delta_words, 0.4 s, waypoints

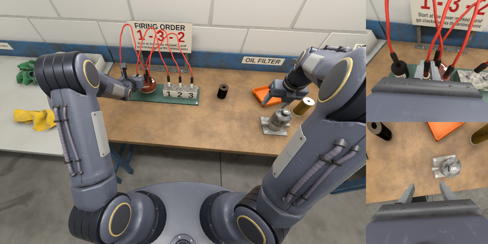R 378 491 416, 3 99 15, 99 0 -17, 66. L -243 559 663, 7 41 91, 100 1 -8, 14. Base. Head 0 56. Camera 699, 0 83 55, 100 0 0

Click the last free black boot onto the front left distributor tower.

R near 1 L left 1 down 19 near 1 tipaway 0 close 14 B500500500
